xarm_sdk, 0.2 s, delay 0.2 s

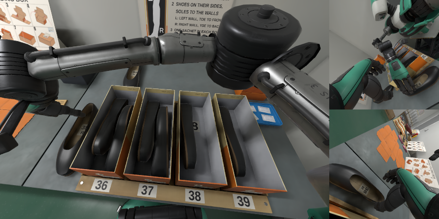R 408 262 101, 32 -14 -94, 21 98 -7, 72, tips 15 3 124, 22 90 126, 4 90 125, -12 91 121, -28 93 108. L 424 335 264, 13 -39 -91, 23 90 -36, 63, tips 15 -8 125, 21 -86 126, 5 -85 125, -12 -86 122, -27 -88 109. Base. Head -5 41. Camera 175 -6 407, 60 -6 -80, -8 -100 2
right.set_servo_cartesian([407.8, 262.0, 101.2, -175.7, 20.1, 169.6])
right.set_gripper_position(637)
right.move_thumb(14.9, 3.1, 124.4)
right.move_index(21.5, 90.1, 125.5)
right.move_middle(4.4, 89.9, 125.5)
right.move_ring(-12.5, 91.3, 121.2)
right.move_little(-27.9, 92.5, 108.0)
left.set_servo_cartesian([424.3, 334.8, 263.8, -158.5, 12.4, 170.3])
left.set_gripper_position(556)
left.move_thumb(14.6, -7.9, 124.5)
left.move_index(20.8, -86.0, 125.7)
left.move_middle(4.5, -85.4, 125.4)
left.move_ring(-12.1, -86.4, 121.6)
left.move_little(-27.3, -87.9, 108.8)
base.move(0.0, 0.0, 0.0)
head.move(-4.6, 40.7)

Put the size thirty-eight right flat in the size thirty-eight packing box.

right.set_servo_cartesian([408.7, 261.1, 75.7, -175.9, 20.1, 169.6])
right.move_thumb(14.8, 3.3, 124.4)
right.move_index(21.5, 89.6, 125.5)
right.move_middle(4.4, 90.0, 125.5)
right.move_ring(-12.4, 90.6, 121.7)
right.move_little(-27.9, 92.7, 108.3)
left.set_servo_cartesian([424.5, 334.8, 263.2, -158.5, 12.3, 170.3])
left.set_gripper_position(560)
left.move_thumb(14.6, -8.2, 124.5)
left.move_index(20.8, -86.9, 125.7)
left.move_middle(4.6, -85.6, 125.4)
left.move_ring(-12.1, -86.5, 121.6)
base.move(0.1, -0.1, 0.0)
